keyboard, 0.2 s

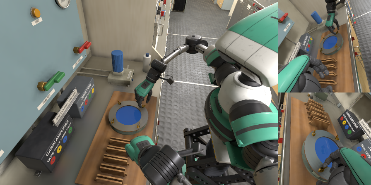R 51 658 628, 1 100 0, -74 1 -67, 20, tips 15 22 124, 16 71 125, 6 43 74, -10 40 66, -21 39 59. L 36 502 236, 0 100 0, 34 0 -94, 25, tips 15 -27 124, 23 -67 126, 6 -68 125, -10 -40 66, -22 -39 59. Base. Camera 722, 3 68 74, 100 -4 0

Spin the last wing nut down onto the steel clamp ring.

R> d2 w11 z2 index 0 2 0 L> x1
